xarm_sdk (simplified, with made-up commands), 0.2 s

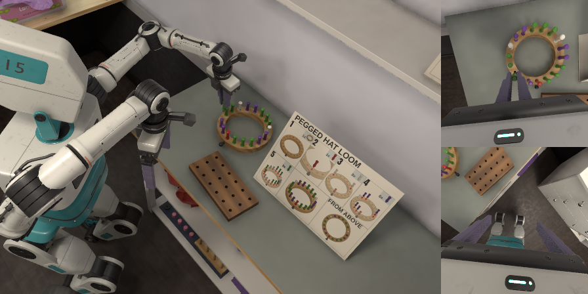R 372 -25 316, 0 0 -100, 0 -100 0, 128. L 486 438 127, 10 14 -98, 80 -60 0, 14. Base. Camera 590 -592 1178, -6 61 -79, 98 19 8
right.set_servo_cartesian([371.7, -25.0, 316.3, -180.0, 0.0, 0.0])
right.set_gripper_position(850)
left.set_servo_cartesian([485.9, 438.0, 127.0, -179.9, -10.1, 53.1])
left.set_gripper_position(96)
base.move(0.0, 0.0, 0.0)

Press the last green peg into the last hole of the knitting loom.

right.set_servo_cartesian([371.7, -24.9, 316.2, -180.0, 0.0, 0.0])
left.set_servo_cartesian([485.4, 437.9, 107.1, -179.9, -10.0, 53.0])
left.set_gripper_position(3)
base.move(-0.1, 0.0, 0.0)
